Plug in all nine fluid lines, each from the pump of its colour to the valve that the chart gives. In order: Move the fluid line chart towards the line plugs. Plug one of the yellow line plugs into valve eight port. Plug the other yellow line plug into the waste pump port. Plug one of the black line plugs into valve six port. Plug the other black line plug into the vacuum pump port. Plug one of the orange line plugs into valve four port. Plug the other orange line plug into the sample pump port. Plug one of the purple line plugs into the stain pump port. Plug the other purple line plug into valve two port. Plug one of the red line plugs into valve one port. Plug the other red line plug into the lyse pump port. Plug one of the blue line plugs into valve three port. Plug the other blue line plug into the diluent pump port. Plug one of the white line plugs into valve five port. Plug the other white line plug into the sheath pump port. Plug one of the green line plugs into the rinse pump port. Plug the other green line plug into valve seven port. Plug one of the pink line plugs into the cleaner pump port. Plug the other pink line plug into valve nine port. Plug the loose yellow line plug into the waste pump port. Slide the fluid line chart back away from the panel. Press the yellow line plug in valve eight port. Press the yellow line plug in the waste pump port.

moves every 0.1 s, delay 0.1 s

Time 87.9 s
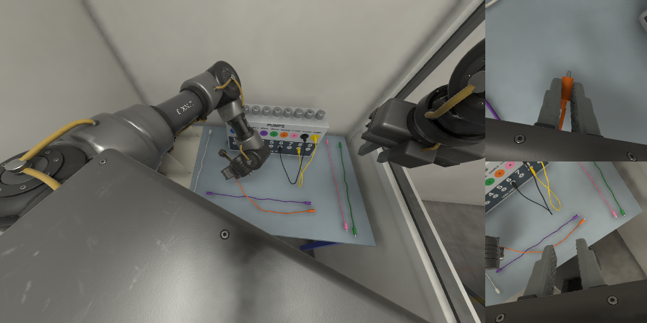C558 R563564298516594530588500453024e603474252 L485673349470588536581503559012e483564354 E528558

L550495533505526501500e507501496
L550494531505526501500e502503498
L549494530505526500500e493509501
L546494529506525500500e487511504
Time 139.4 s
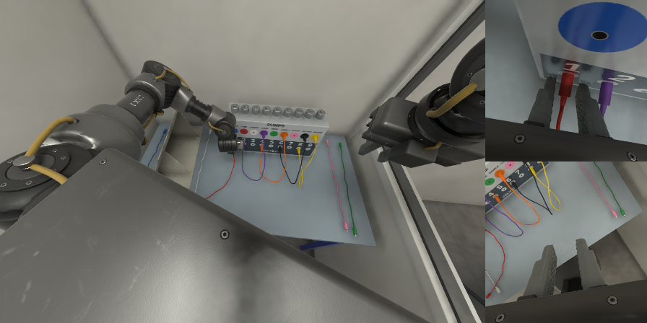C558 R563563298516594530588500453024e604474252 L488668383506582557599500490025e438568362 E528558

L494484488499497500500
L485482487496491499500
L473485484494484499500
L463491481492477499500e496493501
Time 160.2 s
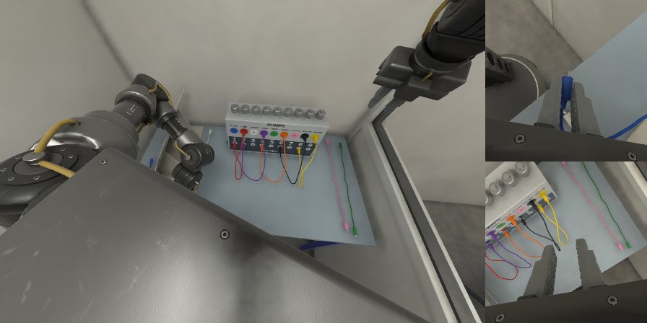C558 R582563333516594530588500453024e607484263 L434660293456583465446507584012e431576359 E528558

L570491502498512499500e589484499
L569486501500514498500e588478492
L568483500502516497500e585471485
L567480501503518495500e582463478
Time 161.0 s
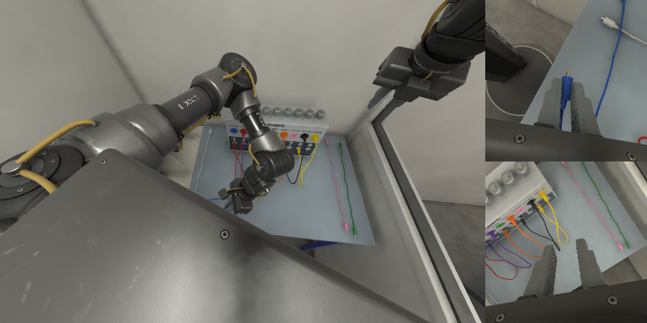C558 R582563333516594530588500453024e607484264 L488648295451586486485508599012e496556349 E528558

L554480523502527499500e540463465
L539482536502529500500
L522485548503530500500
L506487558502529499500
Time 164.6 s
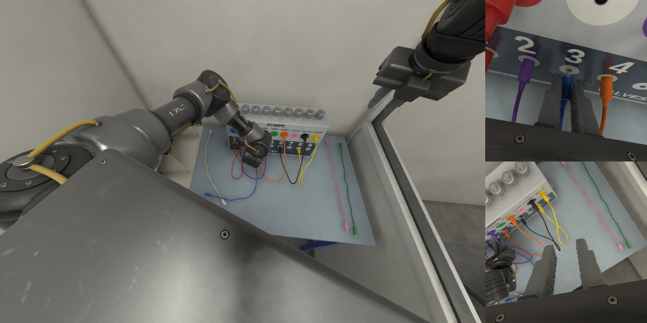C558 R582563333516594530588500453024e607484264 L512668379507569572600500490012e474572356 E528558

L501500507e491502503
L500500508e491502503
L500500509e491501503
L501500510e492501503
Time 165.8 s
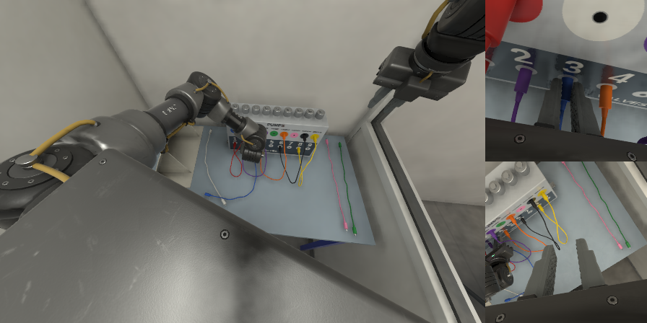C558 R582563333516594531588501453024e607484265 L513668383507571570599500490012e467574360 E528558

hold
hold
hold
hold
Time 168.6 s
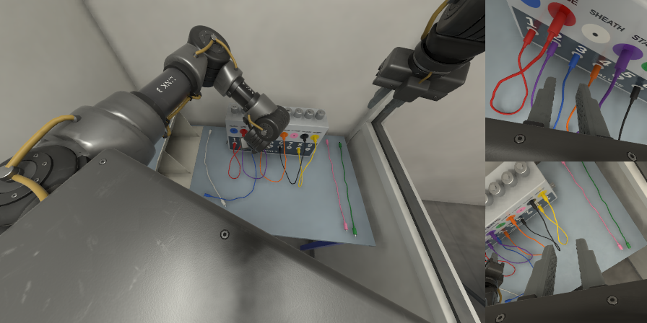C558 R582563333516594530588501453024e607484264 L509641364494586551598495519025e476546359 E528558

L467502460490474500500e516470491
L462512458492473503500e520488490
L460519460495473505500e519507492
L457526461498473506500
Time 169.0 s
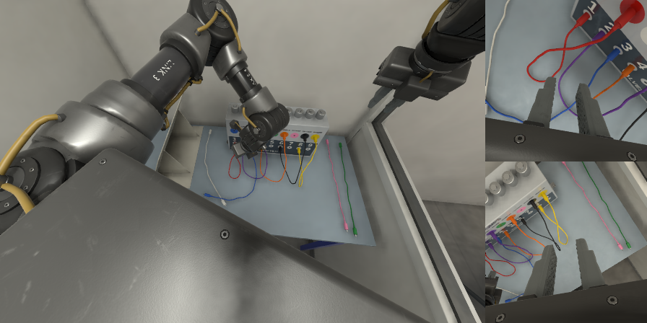C558 R582563333516594530588500453024e607484263 L498639349482591536586497551025e482534356 E528558

L456531464501473507511
L456535468503474507500
L459539470503475507500
L461543470503474506500
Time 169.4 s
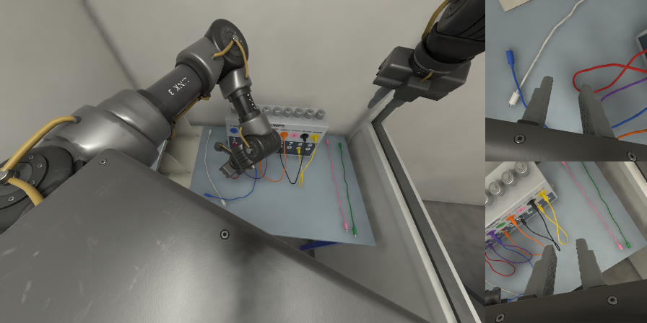C558 R582563333516594530588501453024e607484264 L481650335463589526563503578036e487547355 E528558

L464545471503476505500
L467546473504479504500e494551492
L472541477504485504500
L480532483505491504500
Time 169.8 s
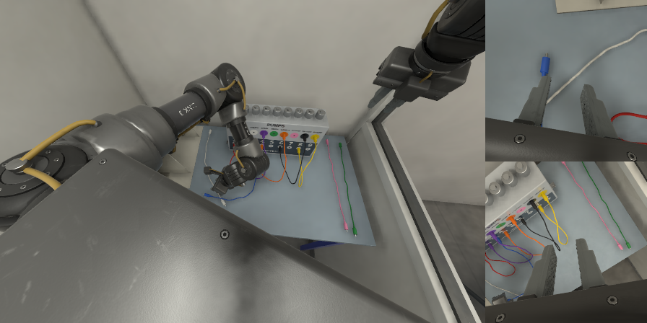C558 R582563333516594530588501453024e607484263 L466668324449585516534502594036e485567353 E528558

L489518490504496503500
L496508495
hold
hold
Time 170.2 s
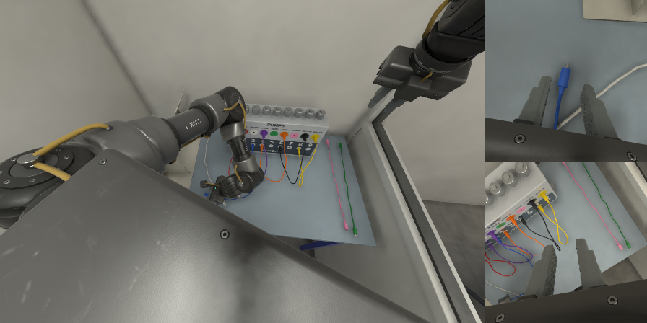C558 R582563333516594530588501453024e607484263 L460677319445582516526499597036e486578349 E528558

hold
hold
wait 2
L500499500
hold
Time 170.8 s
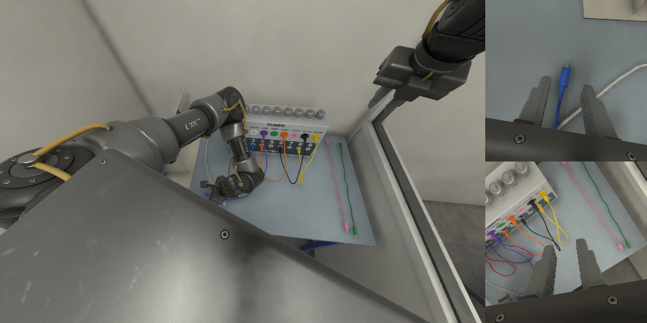C558 R582563333516594530588500453024e607484263 L461677319445582516526499597036e486578349 E528558

hold
L500500500
hold
L499501500500500500485
L494506501499501500500
L489511502499503500500
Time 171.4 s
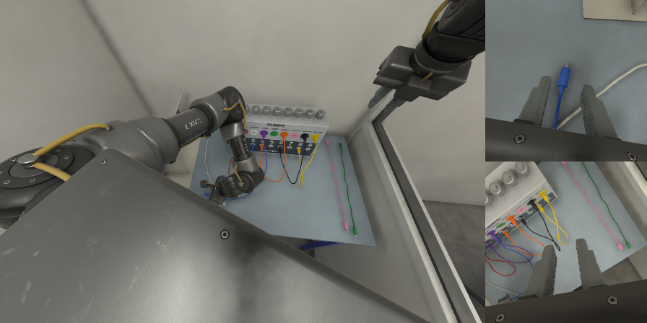C558 R582563333516594530588500453024e607484263 L461677319445582516526499597036e486578349 E528558

L488513503499503500500
L491512502500503500500
L495510501
L499507500
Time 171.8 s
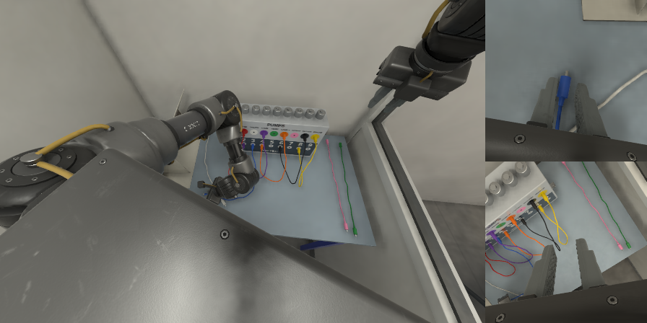C558 R582563333516594530588500453024e607484263 L457681320445582517529500596021e483581349 E528558

hold
hold
hold
L500500500500500500492
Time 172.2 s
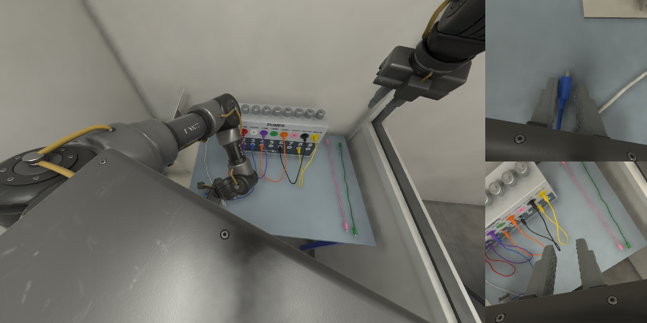C558 R582563333516594530588501453024e607484263 L456683320445582517530500596021e482583348 E528558

hold
hold
hold
L500501500
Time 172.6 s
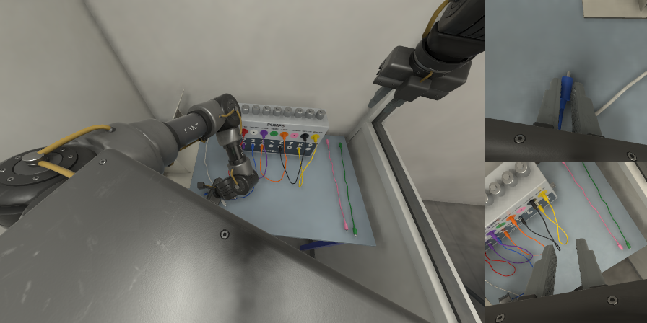C558 R582563333516594530588500453024e607484263 L456683320445582517530500596014e483583348 E528558

L500503500
L499504500
L499504500
L500503500
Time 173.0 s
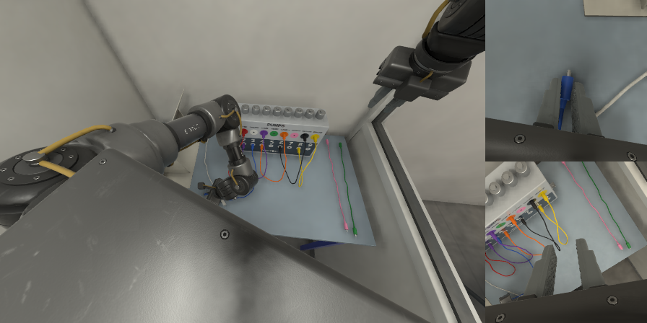C558 R582563333516594530588501453024e607484263 L456684320445582517530500595014e482584348 E528558

L500502500
hold
L500502500500500499493
L500502500500500499493
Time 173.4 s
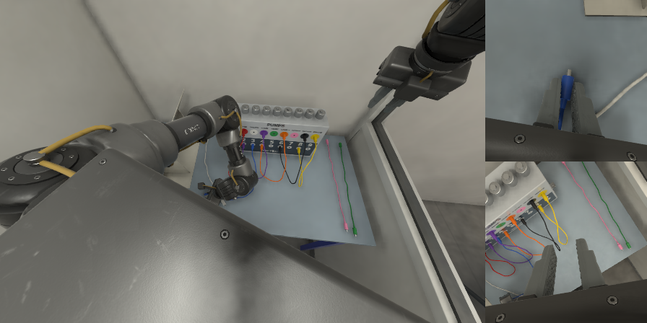C558 R582563333516594530588501453024e607484264 L456684321445582517530500595014e482584348 E528558

L500502500500500500493
hold
hold
hold
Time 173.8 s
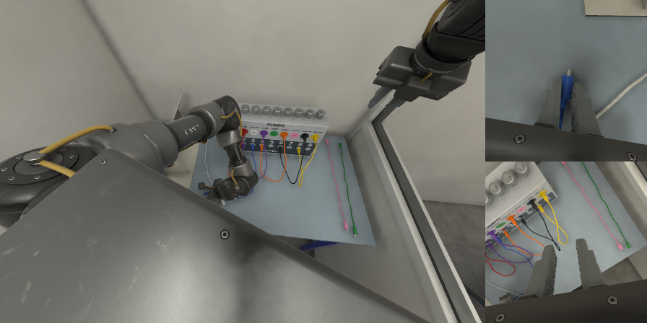C558 R582563333516594530588501453024e607484264 L456684320445581517530500595013e482584348 E528558

L501491503496503496500
L502480507493508493500
L504468521492516491500e475461526
L506464533492522491500e465457527
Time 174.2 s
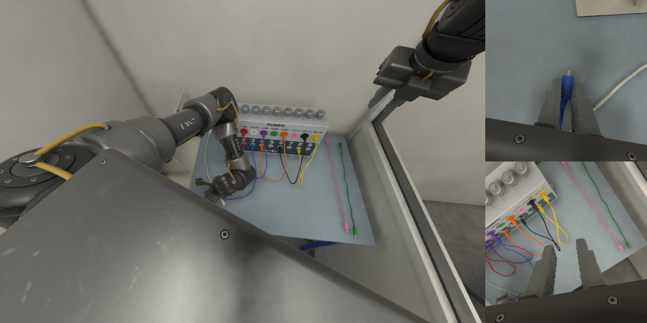C558 R582563333516594530588501453024e607484263 L457680322451586516537504593013e480580351 E528558

L509464545495527493500
L511468552498530494500
L515472554501531496500
L519475553503531498500e470473510
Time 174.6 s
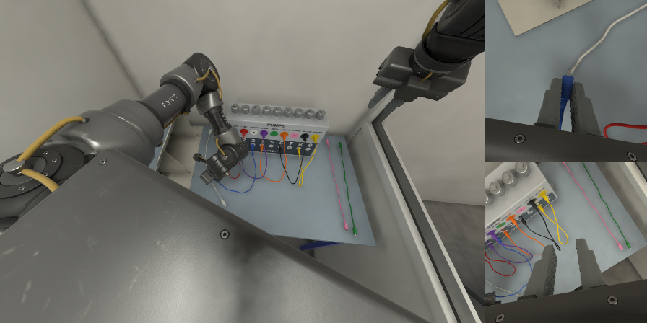C558 R582563333516594530588500453024e607484263 L461666340467591526568504573013e467562361 E528558

L525476550504531499500
L528476548505531500500
L532475545506531501500e484480503
L534474541507531502500e482485504
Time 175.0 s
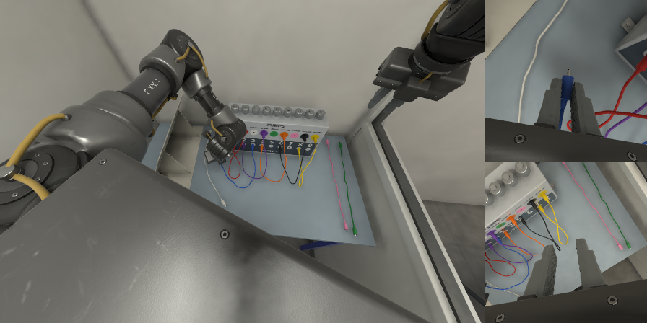C558 R582563333516594530588500453024e607484263 L471657360483589541592500538013e457552364 E528558

L535474538508529501500e480488501
L534475536508527501500e475494502
L527480530507522500500e469502500
L519486523506516500500e471508500
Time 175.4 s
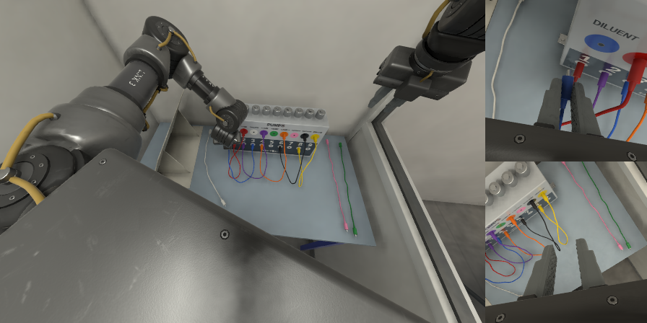C558 R582563333516594530588501453024e607484263 L484646375499584554600500501013e449546365 E528558

Re500499501 L510493513504509499500e480506500
hold
L501501499
hold
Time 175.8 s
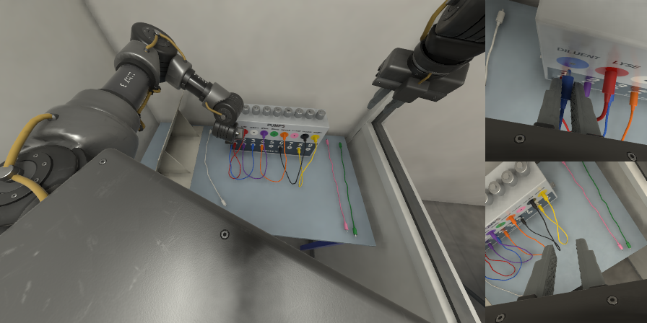C558 R582563333516594530588500453024e607484264 L488644379506582557599500490013e442549365 E528558

hold
hold
hold
L499501500
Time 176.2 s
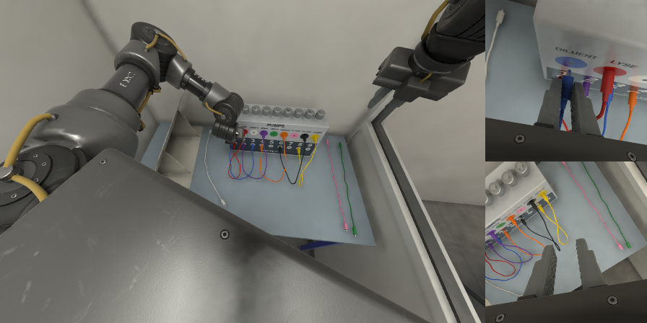C558 R582563333516594530588501453024e607484264 L488644379506582557600500490013e442549365 E528558

hold
hold
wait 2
L501499502
L501499503
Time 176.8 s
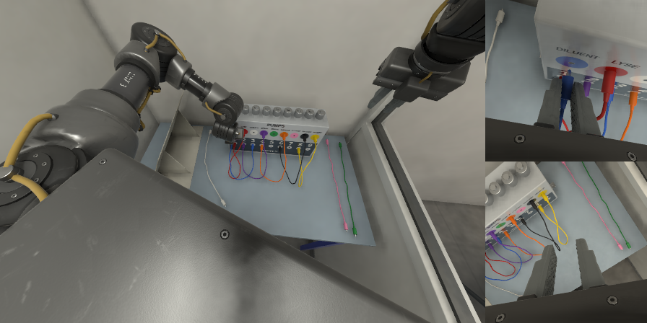C558 R582563333516594530588501453024e607484264 L488644379506582557600500490013e442549365 E528558

L501499505
L501500506
L501500506
L500500506
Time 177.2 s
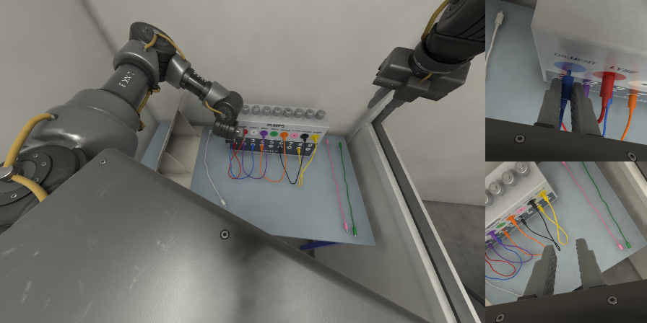C558 R582563333516594530588500453024e607484264 L488644381506582557600500490013e441548365 E528558

L500500507
L501500508
L501500509
L501500511
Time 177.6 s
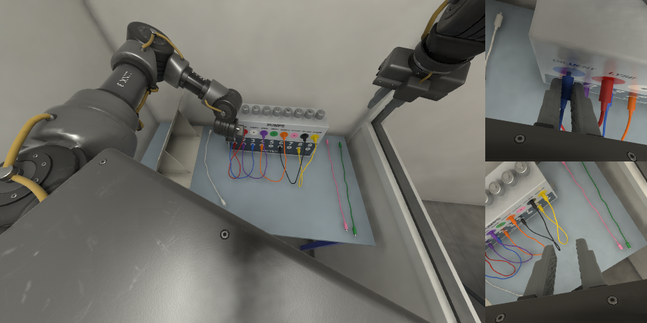C558 R582563333516594530588501453024e607484264 L488644383506582556599500490013e440548365 E528558

L501500512
L501500514
L501500513
L501500513
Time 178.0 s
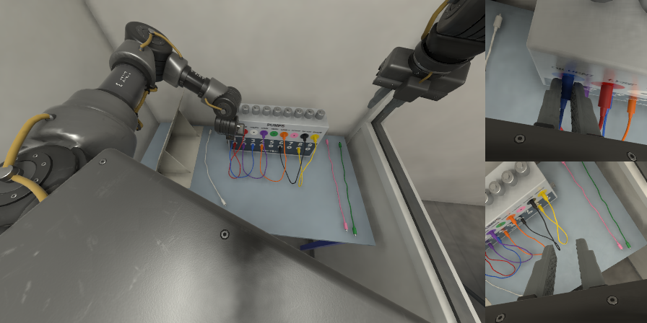C558 R582563333516594530588501453024e607484264 L489644385506583556599500490013e439548366 E528558

L500501502500500500500
L500501503501500500500
hold
hold
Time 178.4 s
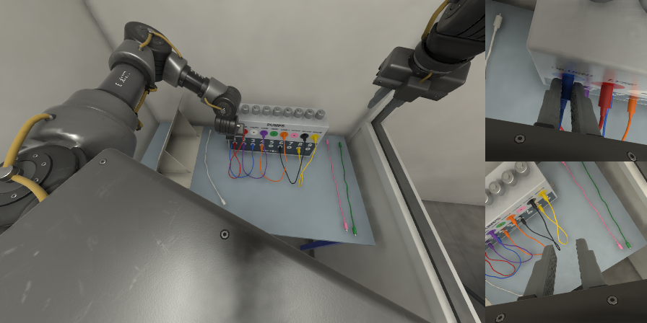C558 R582563333516594530588501453024e607484264 L489644384506583555599500490013e439548365 E528558

hold
hold
L500500501502500499500
L500500498
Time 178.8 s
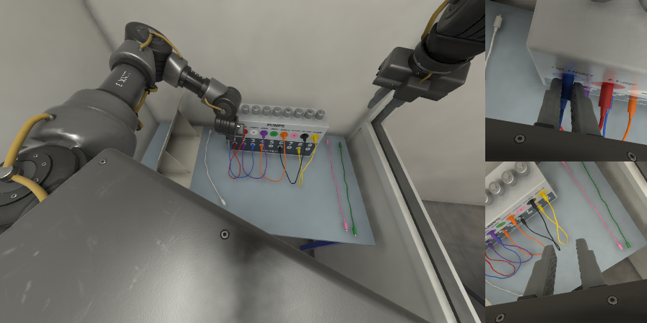C558 R582563333516594530588501453024e607484264 L489644384506583556599500490013e439548365 E528558

hold
hold
hold
L500500498500500500512
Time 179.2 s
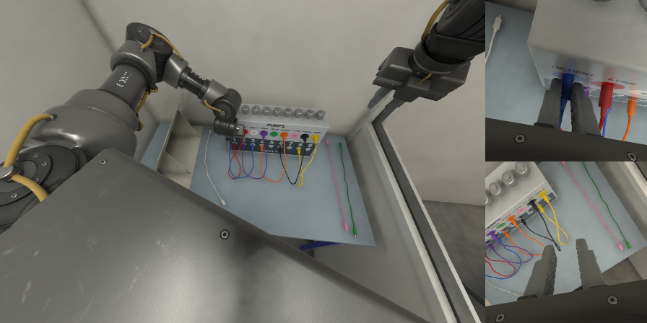C558 R582563333516594530588500453024e607484263 L488644383506582557599499490013e439549364 E528558

hold
hold
hold
L500499498
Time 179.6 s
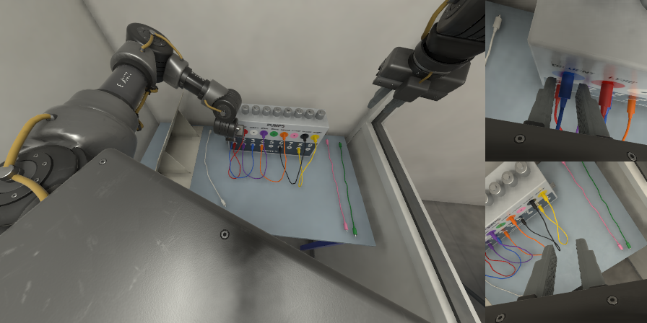C558 R582563333516594530588500453024e607484264 L488644383506582557599499490025e439549365 E528558

L499493494
L500487490500501500500
L504482489500508500500
L509481490501515500500
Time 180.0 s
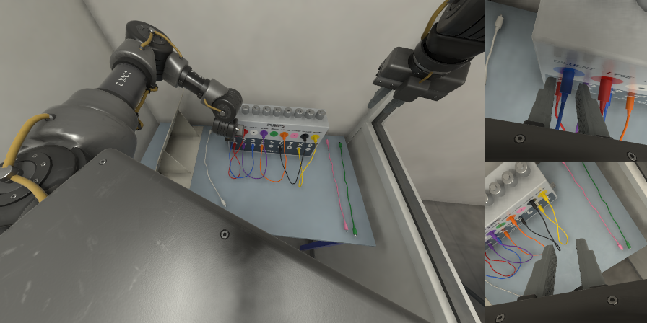C558 R582563333516594530588500453024e607484263 L488642381507582557599499489025e440547365 E528558

L511485489502521500500
L513489487502524500500
L513494484501525500500
L513496482501526500500e465505494
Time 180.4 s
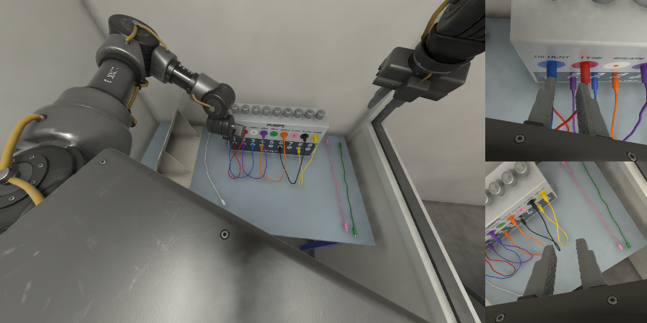C558 R582563333516594530588501453024e607484264 L492636377521581555594500465025e431545364 E528558

L513499479500526500500
L513501476500527500500
L512504472499528500500
L510507469500529501500
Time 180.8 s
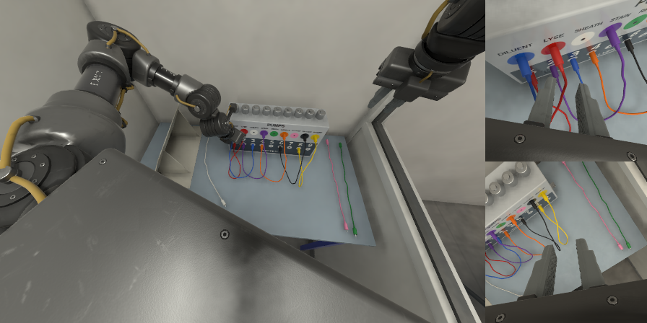C558 R582563333516594530588501453024e607484263 L498635369538581546576501435025e419547362 E528558

L508509467500529500500
L507513466500530499500
L504517464499530498500e479518490
L501520463499531498500e485516491
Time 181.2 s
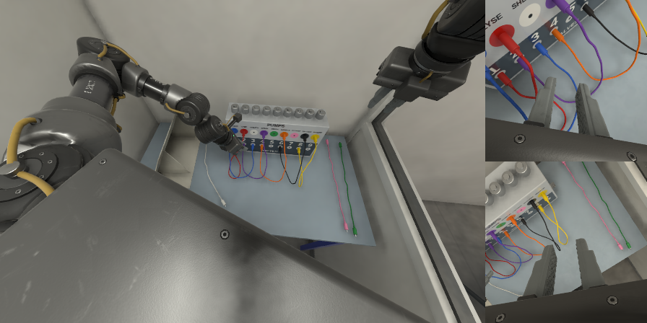C558 R582563333516594530588501453024e607484263 L501638357552581528545502411025e410554358 E528558

L497523463499531498500
L494527463499532497500
L490531464498533496500
L486533466498533496511
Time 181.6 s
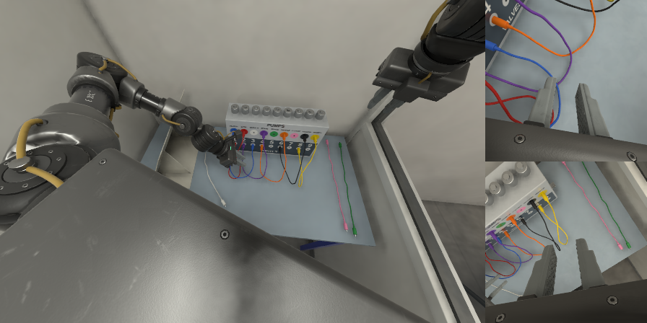C558 R582564333516594530588501453024e607485264 L500647342560580503504501400025e405561355 E528558

L481535468498533496500
L478536469498533495500
L474535470498532495500
L470534471498532496500e509518499
